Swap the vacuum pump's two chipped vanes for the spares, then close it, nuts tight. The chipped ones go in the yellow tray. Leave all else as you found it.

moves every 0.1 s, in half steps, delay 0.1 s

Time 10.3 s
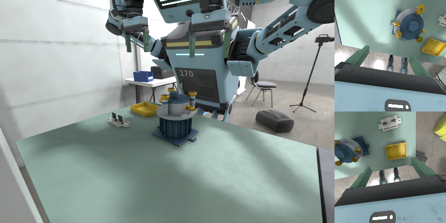C522 R468498437500600499424500565110e428461501 L536506390501600501424500564110e607468367

hold
B500502500
B499507500
B497514500
B495521500
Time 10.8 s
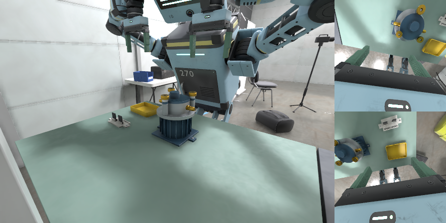C522 R471498435500600499424501565110e431461500 L539506388501600501424500564110e609468365

B494527500
B494531500
B494533500
B493534500
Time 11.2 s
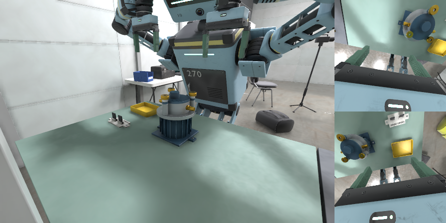C522 R482498429500600499424500565110e442461493 L550506382501600501424500564110e621468359

B493533500
B494530500
B495526500
B496520500
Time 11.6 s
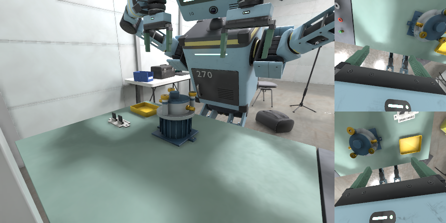C522 R494498422499600499424500565110e454461487 L562506376500600501424500564110e633468353

B497513500
B499506500
hold
hold
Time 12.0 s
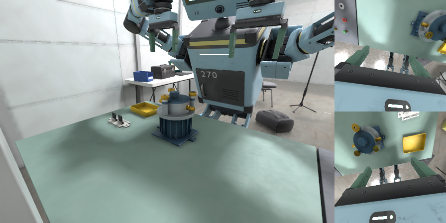C522 R497498421500600499424500565110e457461485 L565506374501600501424500564110e636468351

hold
hold
R496504504 L497502501500510500460
R485512513 L492506503500524500460
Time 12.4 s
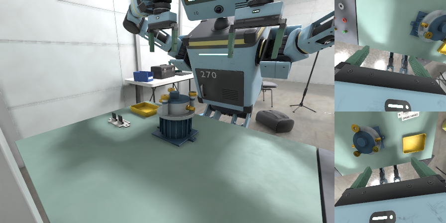C522 R496499421500600499424500565110e457461485 L564506374501600501425500567106e635468351

R469522522 L484510505500544500460
R455530531 L478514509500564500460
R444540541 L470516510500580500461e466510492
R436546548 L468518511500590500500e461510494
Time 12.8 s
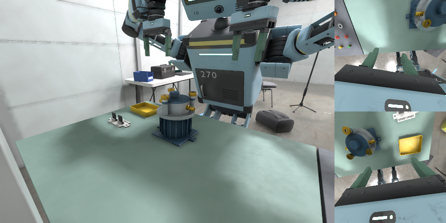C522 R486506429500600499424500565110e452467494 L559509376501600501469500595041e630470349

R432548551 L467520513500594500500e459516493
R430550550 L467520513499594502500e459520493
R430548550 L467520513499594502500e461518494
R433548549 L468520511498594499500
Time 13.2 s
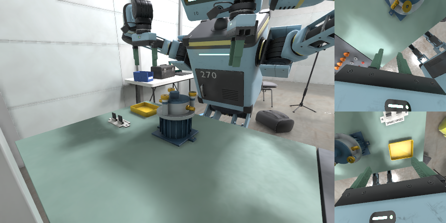C522 R472515438500600499424501565110e447477510 L553513378500600500530500595038e621474347

R440542544 L468520511498594499500
R450536538 L467520513500594500500
R467524526e501514534 L467520513499594502500e462522499
R481514515 L468520511499594502500e464520500
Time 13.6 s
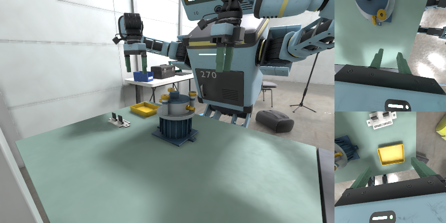C522 R461524447500600499424500565110e446483521 L544518381500600500589500545038e612479347

R490506506 L468520511500594500500e464522500
L468520511500594500500e463522502
L467520513500594500500e460522504
L467520513500596500500e465508507
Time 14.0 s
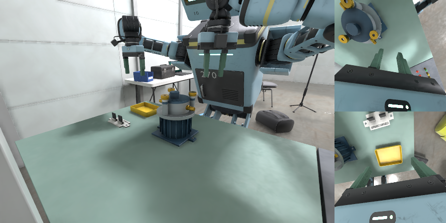C522 R460524447500600499424500565110e446483522 L538522383500600500599500486038e604484347

L467520513499596502500e474498507
L470520512499594502500e471504508
L468518511497594501500e468516506
L468520511498592499500e465520507
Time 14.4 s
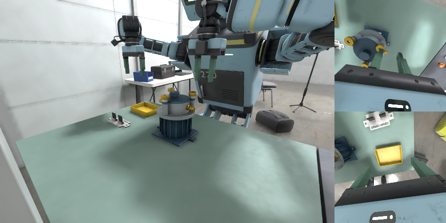C522 R460524447499600499424500565110e446483522 L530526386500600500559500419038e597485349

L470518512500586500500e469516509
L475516510500574500500
L481510506499552502500
L489506504499532502500
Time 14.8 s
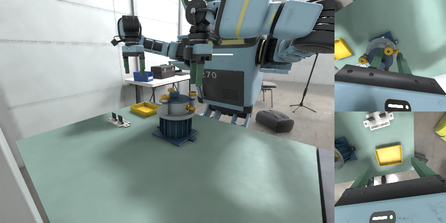C522 R460524447500600499424500565110e446483522 L526529388500600500518500402038e591489350

L495502502500516500500
hold
hold
hold
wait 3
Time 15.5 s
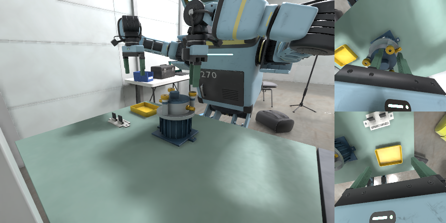C522 R460524447500600499424500565110e446483522 L525529388500600500511500401038e590489351

L500508500500510500500
L500516500500522500500
L498526499500526500500
L498532499500526500500
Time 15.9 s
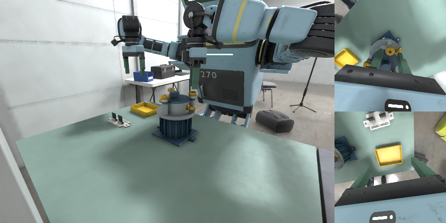C522 R460524447500600499424500565110e446483522 L525533388500600500498500400038e590491350

L498532499500516500500
L500526500
L500514500
hold
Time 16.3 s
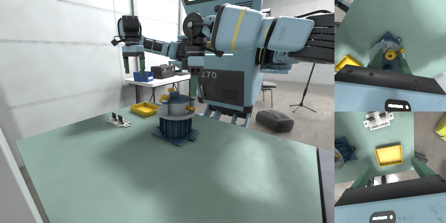C522 R460524447500600499424500565110e446483522 L525538388500600500491500400038e590495350

L500500500
L500500500500500500484
hold
hold
hold
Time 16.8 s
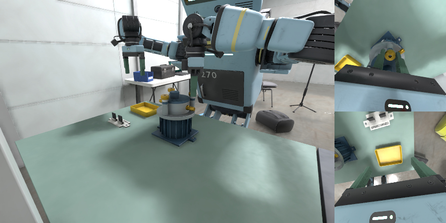C522 R460524447500600499424500565110e446483522 L525538388500600500491500400028e590495350

hold
L500500500500500500493
L500500500500500500504
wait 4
L500500500500488500490
L500500500502468501500e505492498
L500500500502434501500
L501500498500404500500
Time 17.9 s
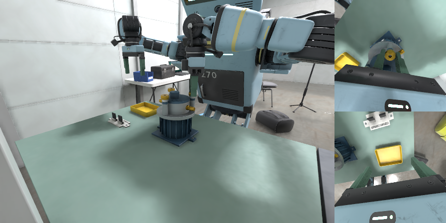C522 R460524447500600499424500565110e446483522 L525538388500600500508500400028e591494350

L501500498502392501500
L501500498502388501500e502488501
L501500498502388501500
L501500498502388501500
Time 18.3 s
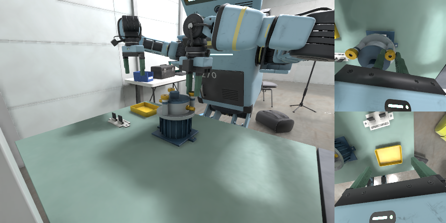C522 R460524447500600499424500565110e446483522 L525538388500600499583500444028e591492350

L501500498503388499500e502488501
L502500496503388499500
L502500496502388501500
L502500496500388500500
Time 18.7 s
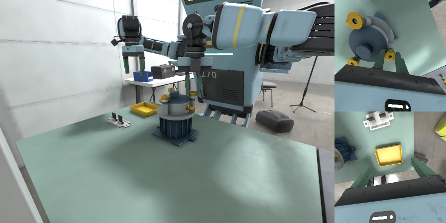C522 R460524447500600499424500565110e446483522 L525538388500600500599500514028e591490350

L504500497500388500500e502488501
L504500497500388500500
L504500497500388500500
L504500497502388501500e504486500
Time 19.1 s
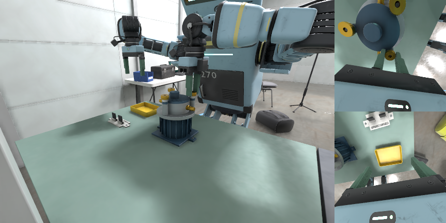C522 R460524447500600499424500565110e446483522 L524538388500600500548500588028e591488350

L505500498502388501500
L505500498501388498500
L504500500501388498500e501484503
L504500500503388499500
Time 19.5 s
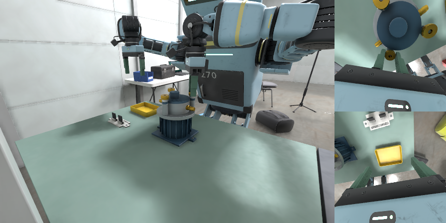C522 R460524447500600499424500565110e446483522 L524538388500600499477500597028e592485351

L504500500503388499500
L504500500503388499500e504486502
L504500502503388499500
L504500502503390499500
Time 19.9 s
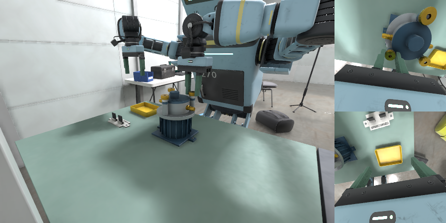C522 R460524447500600499424500565110e446483522 L525538387500600499408500539028e592482351

L504500502503390499500e505482503
L504500502502394501500
L504500502502420501500
L502500501502452501500
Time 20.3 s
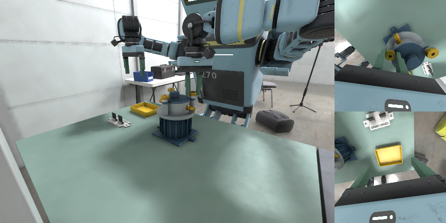C522 R460524447500600499424500565110e446484522 L525538387500600500405500468028e593479352

L502500501502478501500
hold
hold
L502500501500514500510
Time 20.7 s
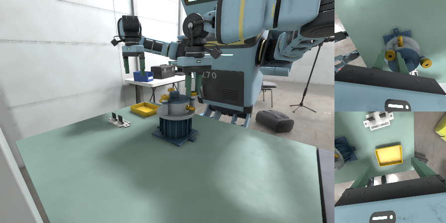C522 R460524447500600499424500565110e446484522 L525538387500600500409500458028e593479352

L502500501500532500509
L501500503500566500500e502508496
L500500500500596500500
L498500499499608502500e499512497
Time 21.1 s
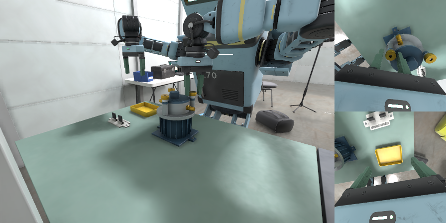C522 R460524447500600499424500565110e446483522 L525538388500600500400500492037e593481351

L500502500499610502500
L500500500500610500500
L500500500498610499500e496514498
L500500500498610499500
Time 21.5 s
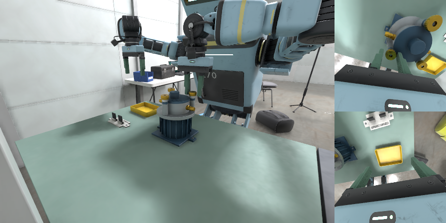C522 R460524447500600499424500565110e446484522 L525538388500600500434500575037e592484351

L500500500498612499500e496512498
L500500500500612500500
L500500500500610500500e498508499
L500502500500610500500
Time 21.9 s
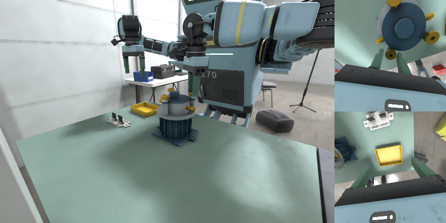C522 R460524447500600499424500565110e446483522 L525538388500600500510500599037e592487350

L500498500497610501500
L500500500497610501500e498510499
L500500500500610500500
L500500500500612500500e501508498
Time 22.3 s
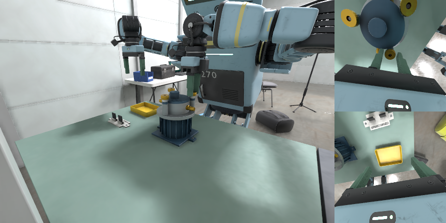C522 R460524447500600499424500565110e446483522 L525538388500600500580500560037e592489350

L500500500498612499500
L500500500497610501500
L498500499499610502500e497508501
L501500498500610500500
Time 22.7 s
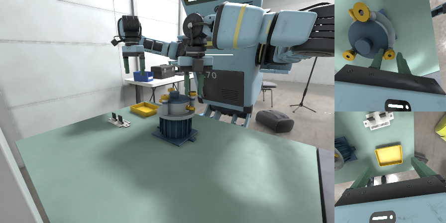C522 R460524447500600499424500565110e446483522 L525538388500600500600500492037e591491350

L500500500498610499500
L500502500498610499500e498510499
L500500500499612502500
L500498500500612500500e500504500
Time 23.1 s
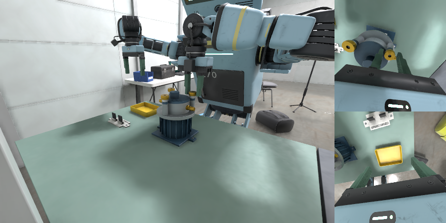C522 R460524447500600499424500565110e446484522 L525538388500600500562500422037e591494350

L500498500498606499500
L500502500498578499500
L500502500500544500485
L500500500502508501500
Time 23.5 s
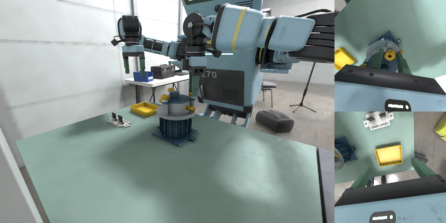C522 R460524447500600499424500565110e446483522 L525538388500600500500500400037e591495350

L500500500500476500500
L501500498500436500500e503492499
L501500498500404500500
L501500498500390500500e505488498
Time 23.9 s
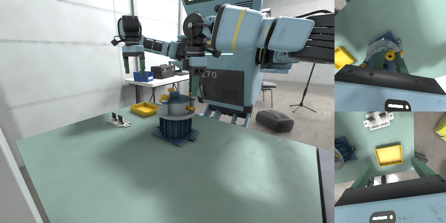C522 R460524447500600499424500565110e446483522 L525538388500600500529500404028e591494350

L501500498502388501500
L501500498502388501500
L501500498502386501500e502488501
L501500498503386499500
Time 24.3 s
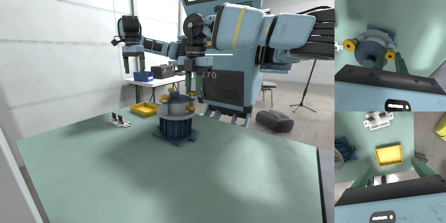C522 R460524447500600499424500565110e446483522 L525538388500600499590500456028e591491350

L502500496503388499500
L502500496502388501500
L502500496500386500500e504486500
L504500497500388500500
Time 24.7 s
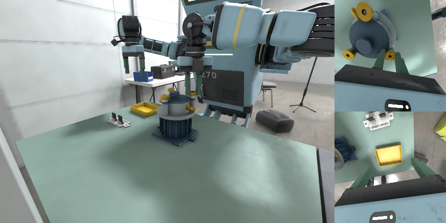C522 R460524447500600499424500565110e446483522 L525538388500600500593500537028e591490350

L504500497500388500500
L504500497500388500500e504486500
L504500497501388498500
L505500498503386499500
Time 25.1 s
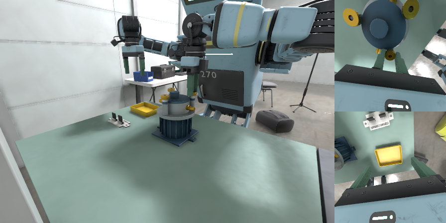C522 R460524447500600499424500565110e446483522 L524538388500600500535500594028e591487350

L505500498503386499500e503488499
L504500500501388498500
Re500502500 L504500500501388498500e504482502
L504500500503388499500
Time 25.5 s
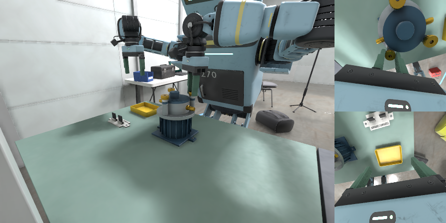C522 R460524447500600499424500565110e446483522 L524538388500600499445500584028e592484351

L504500500503388499500
L504500502503388499500e506484501
L504500502503388499500
L504500502503388499500
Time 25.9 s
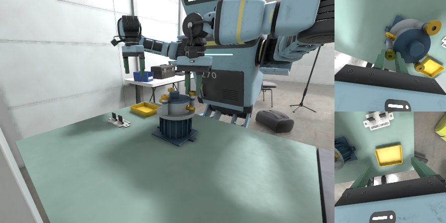C522 R460524447500600499424500565110e446483522 L525538387500600500403500526028e592481351

L504500502502392501500e505482503
L504500502502420501500
L502500501502452501500
L502500501502478501500
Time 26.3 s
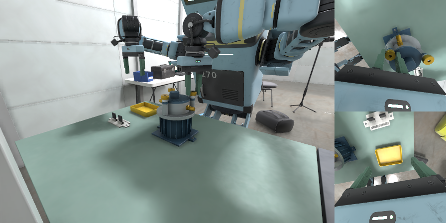C522 R460524447500600499424500565110e446483522 L525538387500600500408500460028e593478352

hold
hold
L502500501500514500510
L502500501500532500500
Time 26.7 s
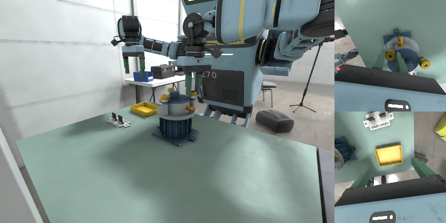C522 R460524447500600499424500565110e446483522 L525538387500600500409500458033e593478352

L501500503500566500500
L500500500500594500500e499512497
L498500499500608500500
L500500500499612502500
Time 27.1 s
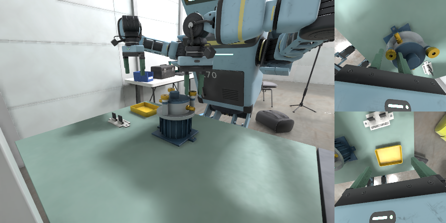C522 R460524447500600499424500565110e446483522 L525538388500600500400500509038e593481351

L500500500499612502500e499512497
L500500500498612499500
L500500500498612499500
L500502500500610500500e499516497
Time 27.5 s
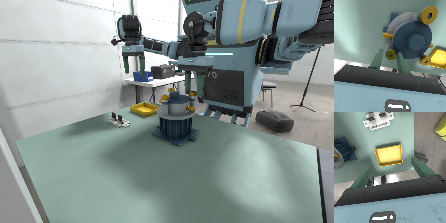C522 R460524447500600499424500565110e446483522 L525538388500600500440500580038e592485351

L500500500500610500500
L500500500498612499500e496508500
L500500500497612501500
L500500500497612501500
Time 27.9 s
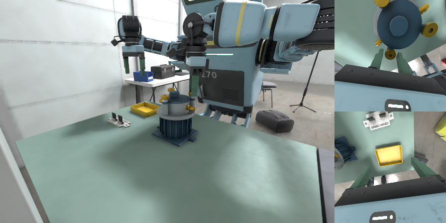C522 R460524447500600499424500565110e446483522 L525538388500600500528500596038e592487350

L500500500500612500500e498510499
L500500500500612500500
L500498500498612499500
L500500500498610499500e498510499
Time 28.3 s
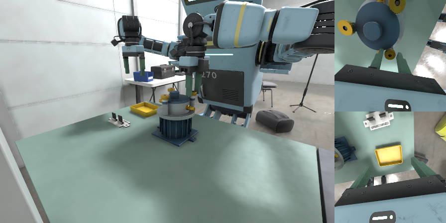C522 R460524447500600499424500565110e446483522 L525538388500600500585500553038e591490350

L498502499500610500500
L498500499499612502500e504506497
L500500500497612501500
L502500501498612499500
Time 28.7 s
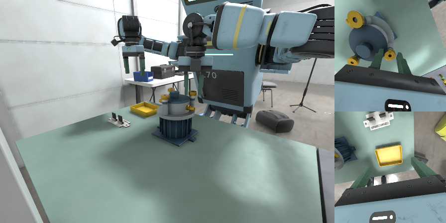C522 R460524447500600499424500565110e446484522 L525538388500600500593500463038e591492350

L500500500500612500500e497508501
L500500500500610500500
L500500500499610502500
L500500500497606501500e497506501
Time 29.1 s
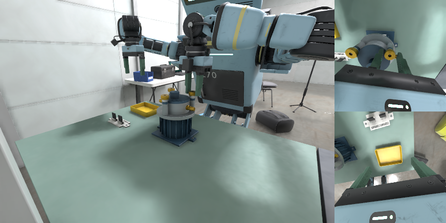C522 R460524447500600499424500565110e446483522 L525538388500600500536500407038e591494350

L501500498498580499500
L500500500500546500484
L500502500500508500500
L500500500500476500500
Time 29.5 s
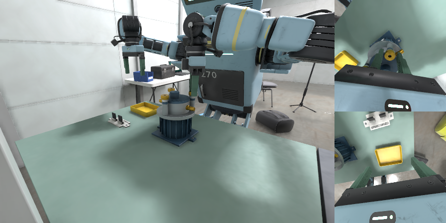C522 R460524447500600499424500565110e446483522 L525538388500600500497500400028e591495350

L500500500500436500500
L501500498500404500500e499488502
L501500498502390501500
L501500498502388501500
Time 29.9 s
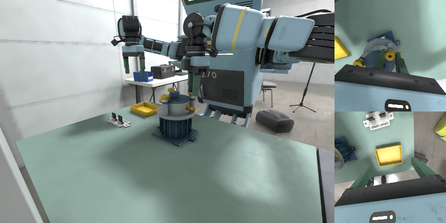C522 R460524447500600499424500565110e446483522 L525538388500600500557500418028e591493350

L501500498502388501500e502486501
L501500498502388501500
L501500498502388501500
L502500496502388501500
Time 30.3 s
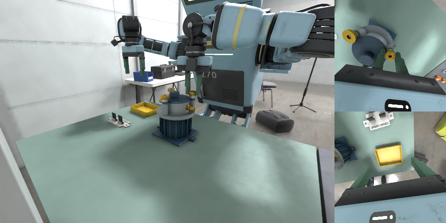C522 R460524447500600499424500565110e446483522 L525538388500600499599500487028e591491350

L502500496502388501500e504486500
L502500496502388501500
L504500497502388501500
L504500497501388498500
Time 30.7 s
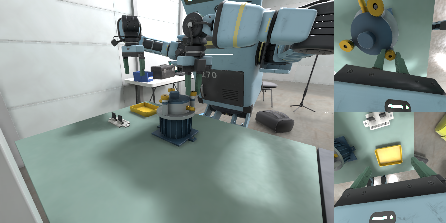C522 R460524447500600499424500565110e446483522 L525538388500600500583500556028e591489350

L504500497501388498500e502488501
L504500497501388498500
L505500498503388499500e504484500
L505500498503388499500
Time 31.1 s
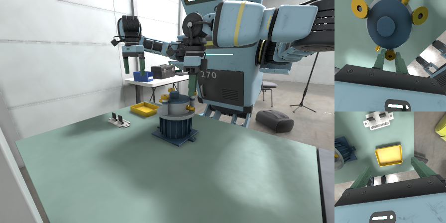C522 R460524447500600499424500565110e446483522 L524537388500600499514501599028e592486350

L504500500503388499500
L504500500503388499500e504486502
L504500500503388499500
L504500500503388499500
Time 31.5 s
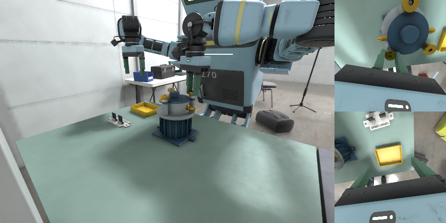C522 R460524447500600499424500565110e446483522 L524537387500600499429500570028e592483351

L504500502503388499500e506484501
L504500502503390499500
L504500502502390501500
L504500502502394501500e503484504
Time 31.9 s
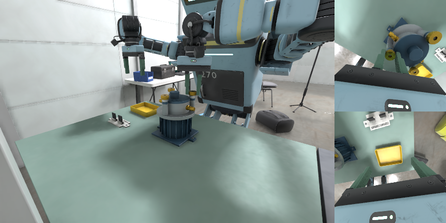C522 R460524447500600499424500565110e446483522 L525537387500600500400500495028e592480351

L504500502502420501500
L502500501502452501500
L502500501502478501500
hold
